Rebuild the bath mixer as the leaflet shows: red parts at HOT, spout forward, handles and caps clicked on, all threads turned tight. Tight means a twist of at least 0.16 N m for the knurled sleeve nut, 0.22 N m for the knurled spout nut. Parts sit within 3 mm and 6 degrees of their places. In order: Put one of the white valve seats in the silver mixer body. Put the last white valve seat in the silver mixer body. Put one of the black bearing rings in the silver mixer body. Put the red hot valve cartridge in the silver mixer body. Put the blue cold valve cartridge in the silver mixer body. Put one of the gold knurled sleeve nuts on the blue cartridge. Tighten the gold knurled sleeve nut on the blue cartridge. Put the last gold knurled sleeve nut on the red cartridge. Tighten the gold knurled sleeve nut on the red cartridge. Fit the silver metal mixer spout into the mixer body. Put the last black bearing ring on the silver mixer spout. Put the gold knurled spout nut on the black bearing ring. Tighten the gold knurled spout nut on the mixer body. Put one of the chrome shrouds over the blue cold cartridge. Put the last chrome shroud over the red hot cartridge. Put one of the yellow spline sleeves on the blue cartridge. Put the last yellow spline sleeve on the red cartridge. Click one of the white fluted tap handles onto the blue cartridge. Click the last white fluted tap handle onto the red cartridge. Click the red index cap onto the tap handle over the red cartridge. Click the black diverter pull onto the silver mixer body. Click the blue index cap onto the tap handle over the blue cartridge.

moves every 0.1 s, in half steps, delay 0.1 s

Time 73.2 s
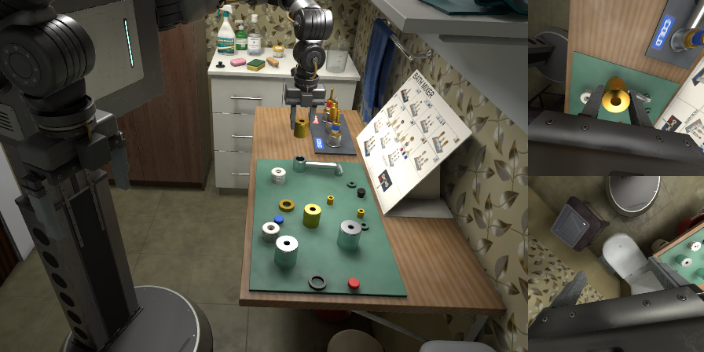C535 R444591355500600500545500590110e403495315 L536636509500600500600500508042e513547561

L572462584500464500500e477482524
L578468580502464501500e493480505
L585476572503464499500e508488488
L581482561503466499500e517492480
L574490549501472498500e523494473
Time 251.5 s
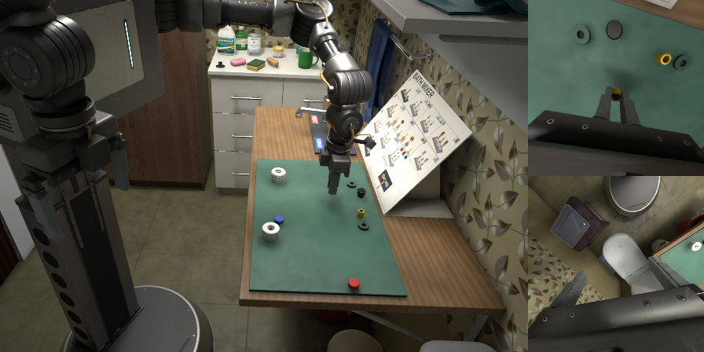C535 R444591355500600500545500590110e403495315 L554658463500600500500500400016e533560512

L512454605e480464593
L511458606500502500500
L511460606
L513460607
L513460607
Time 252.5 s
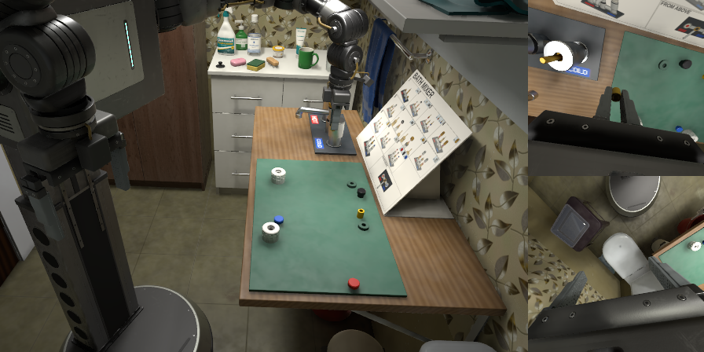C535 R444591355500600500545500590110e403495315 L560637514500600500499500400016e519548554

L510468590e468486542
L509478579
L507488562
L506496546
L504500527
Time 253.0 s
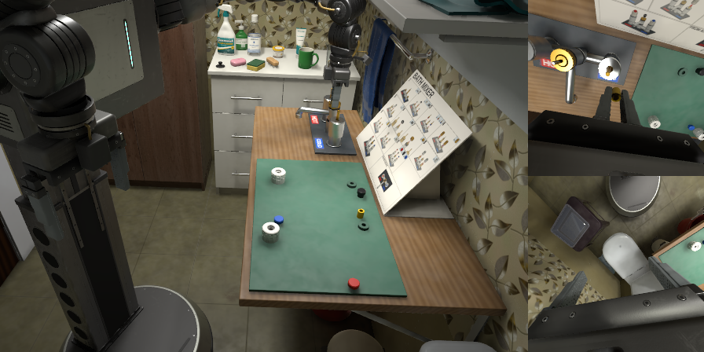C535 R444591355500600500545500590110e403495315 L562630535500600500499500400016e511545563

L503498513
L500498504
hold
L500500500
hold
hold
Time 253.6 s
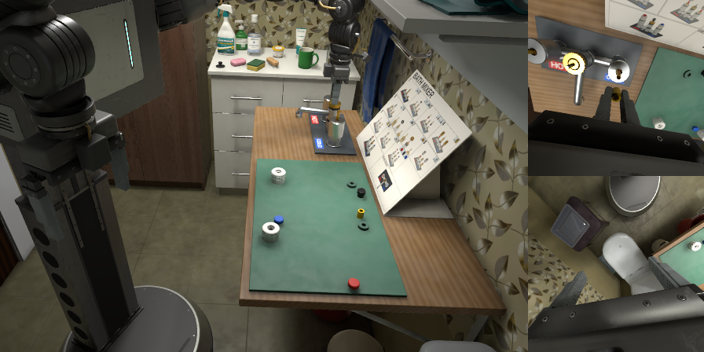C535 R444591355500600500545500590110e403495315 L563630539500600500499500400016e510546565

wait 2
L507500499
L516502499
L522506500
L525510499
L518514500
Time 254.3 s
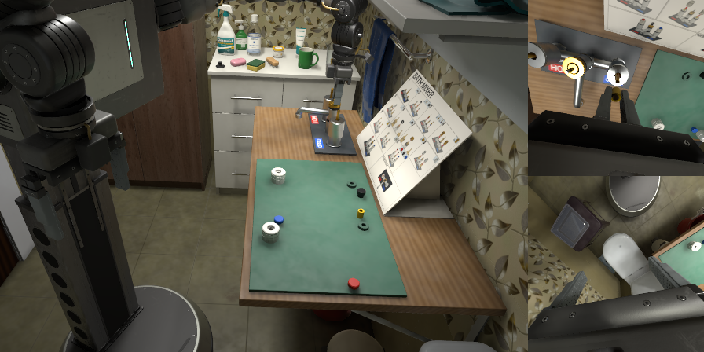C535 R444591355500600500545500590110e403495315 L565630539500600500499500400016e512546562

L509516500
L502516501
L500514500
hold
hold
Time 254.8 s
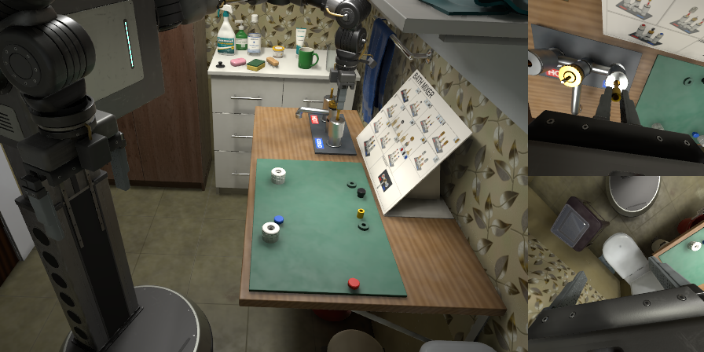C535 R444591355500600500545500590110e403495315 L568634539500600500499500400016e514547560

hold
L500510500
L500522500
L500530500
L501530498
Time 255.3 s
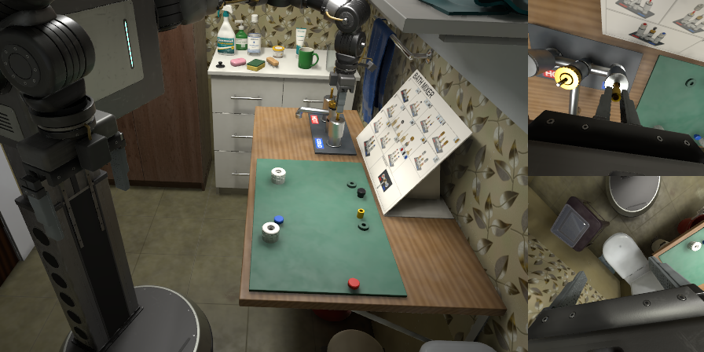C535 R444591355500600500545500590110e403495315 L568637539500600500499500400016e514548560

L501528498
L500522500
hold
L498504499
L498500499
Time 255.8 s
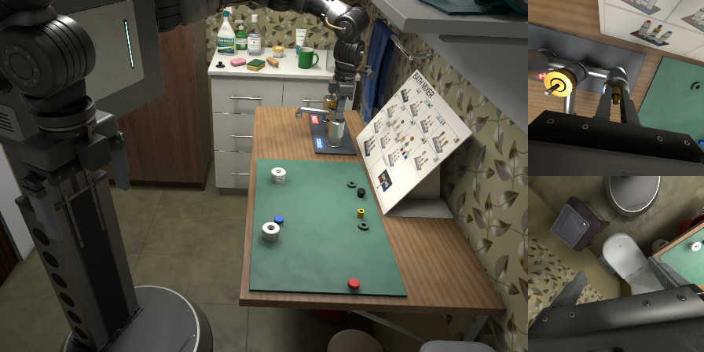C535 R444591355500600500545500590110e403495315 L568643539500600500499500400016e515551559

hold
hold
L500500500500502500513
hold
hold
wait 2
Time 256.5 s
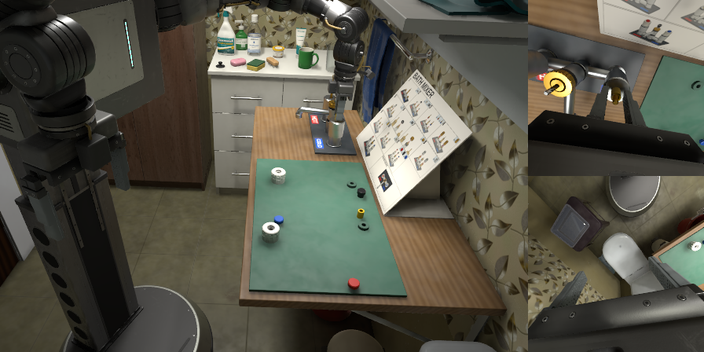C535 R444591355500600500545500590110e403495315 L568643539500600500498500400029e515551559

hold
L500490500
L501474498
L499458493
L499450484
L499456470500502500500
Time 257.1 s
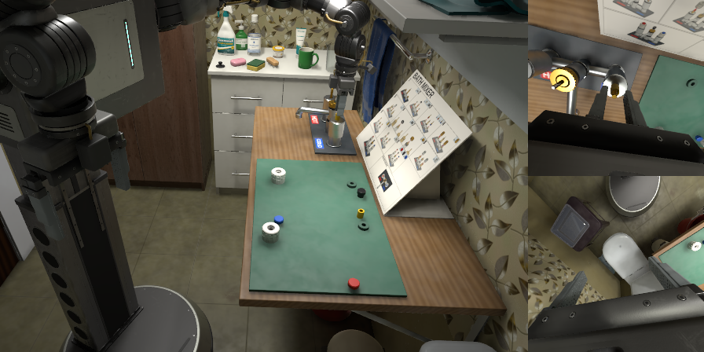C535 R444591355500600500545500590110e403495315 L568637538500600500498500400029e515549560

L502472456500508500500
L505492437500516500500
L506514418500522500500e531492453
L506530404500526500500e536498442
L505540397500528500500e539512437
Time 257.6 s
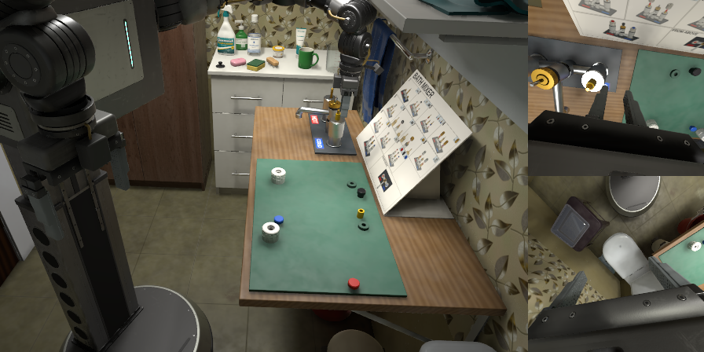C535 R444591355500600500545500590110e403495315 L569634524500600500487500401029e518546554

L504544394500530500503e539516428
L504546394499530502500e538520425
L504544394500528500500e534522419
L505540393498528499500e531520417
L503540392500530500500
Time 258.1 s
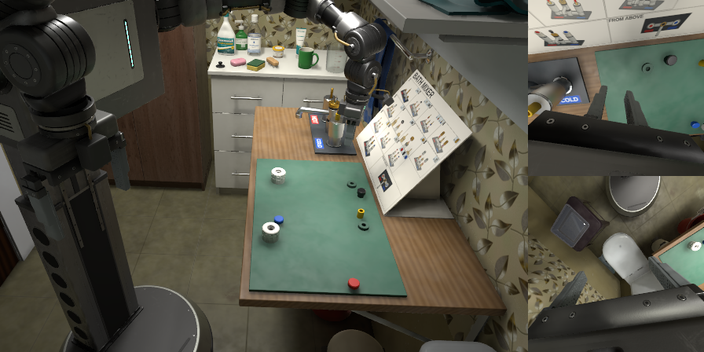C535 R444591355500600500545500590110e403495315 L570645498500600500463500407032e528550536

L504534390500530500500
L503530387500530500500
L503524387498528499500
L504520390498528499500
L501516391498528499500
